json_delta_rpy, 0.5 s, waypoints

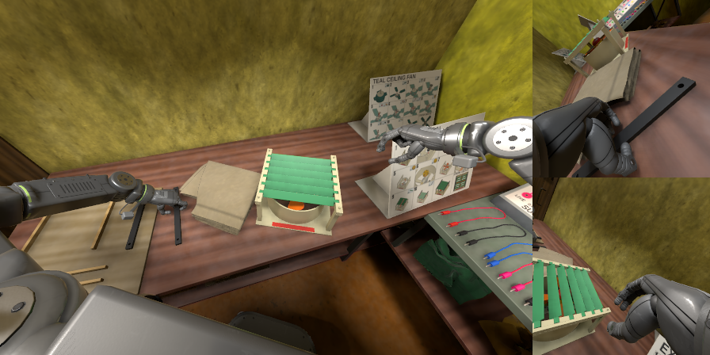R 557 -195 1090, 13 31 -94, 68 66 31, 25, tips 13 20 104, 20 58 105, 6 58 105, -9 34 55, -18 33 50. L 396 430 811, 1 0 -100, -55 83 0, 18, tips 14 -18 90, 14 -61 91, 5 -37 62, -9 -34 55, -18 -33 50. Base. Head 14 49. Camera 129 20 1413, 64 16 -75, 25 -97 0

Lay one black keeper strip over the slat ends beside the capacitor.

{"right": {"position": {"x": 0.2, "y": -0.1, "z": -0.1}, "thumb": {"thumb_x": 0.0, "thumb_y": 0.1, "thumb_z": 0.1}, "index": {"index_x": 0.0, "index_y": 0.1, "index_z": 0.0}, "middle": {"middle_x": 0.0, "middle_y": 0.0, "middle_z": 0.1}, "ring": {"ring_x": -0.1, "ring_y": 0.2, "ring_z": -0.5}, "little": {"little_x": -0.5, "little_y": 0.1, "little_z": -0.6}}, "left": {"position": {"x": -0.2, "y": 0.9, "z": -16.5}, "grip": 0.23, "thumb": {"thumb_x": 0.0, "thumb_y": 0.5, "thumb_z": -0.1}, "index": {"index_x": 0.0, "index_y": 0.0, "index_z": 1.0}, "middle": {"middle_x": 0.0, "middle_y": 0.0, "middle_z": 0.1}, "ring": {"ring_x": -0.1, "ring_y": -0.1, "ring_z": 0.0}, "little": {"little_x": 0.2, "little_y": 0.0, "little_z": -0.2}}, "base": {"forward": 0.0, "left": -0.2, "turn_left": 0.0}, "head": {"pan": -0.1, "tilt": 0.0}}
